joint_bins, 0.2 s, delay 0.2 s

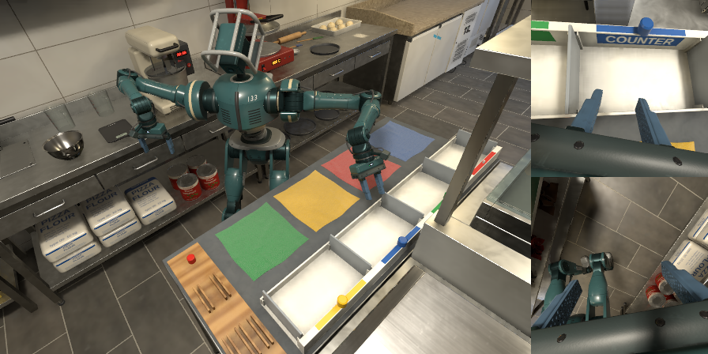R joints -6 111 22 129 -65 88 -136, 312 -323 184, 0 0 -100, 0 -100 0, 110. L joints 114 93 -109 109 -118 74 55, 442 546 128, 46 34 -82, 59 -81 0, 47. Torso joints 353. Base. Camera 1221 368 876, -73 -19 -65, -18 98 -9

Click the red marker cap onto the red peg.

128 128 128 128 128 128 128 255 123 112 131 135 129 128 141 108 128 128 128 128
